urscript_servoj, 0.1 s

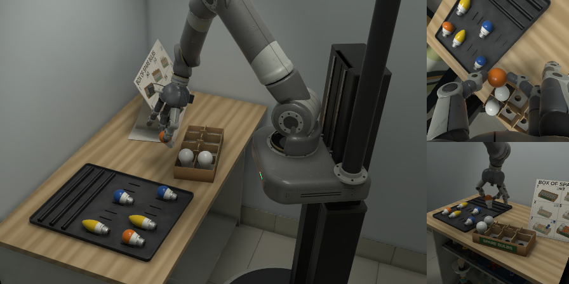R joints 28 33 -30 118 38 62 -34, 421 -298 193, 31 29 -91, 22 -95 -23, 38, tips 0 -32 176, 30 103 174, 0 29 178, -30 96 176. Torso joints 809. Base. Camera 455 1196 1160, -11 -82 -56, -99 12 3
servoj([0.4953, 0.5732, -0.5241, 2.0620, 0.6705, 1.0735, -0.5984])
rq_move(192)
set_thumb([0.000, -0.032, 0.176])
set_index([0.030, 0.103, 0.174])
set_middle([0.000, 0.029, 0.178])
set_ring([-0.030, 0.096, 0.176])
set_torso([0.809])
set_base([0.000, 0.000, 0.0000])

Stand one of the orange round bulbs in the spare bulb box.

servoj([0.7057, 0.6473, -0.4501, 1.9528, 0.5390, 1.2978, -0.8910])
rq_move(216)
set_thumb([0.000, -0.025, 0.174])
set_index([0.030, 0.108, 0.170])
set_middle([0.000, 0.017, 0.175])
set_base([0.000, 0.000, -0.0006])
